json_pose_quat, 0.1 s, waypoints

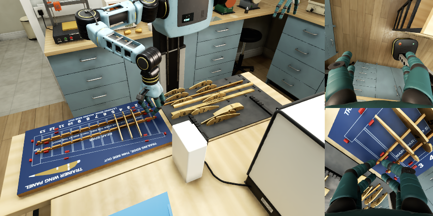R 381 -416 936, 0 0 -100, -86 -51 0, 11, tips 19 -13 131, 19 14 131, -19 13 131, -19 -14 131. L 303 505 1111, 0 0 -100, 0 -100 0, 112, tips 19 66 131, 19 -66 131, -19 -66 131, -19 66 131. Base. Camera 931 -715 1482, -64 40 -66, 55 83 -3
{"right": {"position": [0.381, -0.416, 0.936], "rotation": [0.000, 0.868, -0.496, -0.001], "gripper": 0.011, "thumb": [0.019, -0.013, 0.131], "index": [0.019, 0.014, 0.131], "middle": [-0.019, 0.013, 0.131], "ring": [-0.019, -0.014, 0.131]}, "left": {"position": [0.303, 0.505, 1.111], "rotation": [0.000, 1.000, 0.000, -0.001], "gripper": 0.112, "thumb": [0.019, 0.066, 0.131], "index": [0.019, -0.066, 0.131], "middle": [-0.019, -0.066, 0.131], "ring": [-0.019, 0.066, 0.131]}, "base": [0.000, 0.000, 0.000]}

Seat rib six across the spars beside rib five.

{"right": {"position": [0.407, -0.354, 0.936], "rotation": [-0.001, 0.770, -0.638, -0.001], "gripper": 0.010, "index": [0.019, 0.012, 0.131], "middle": [-0.019, 0.014, 0.131]}, "left": {"position": [0.303, 0.506, 1.111]}}
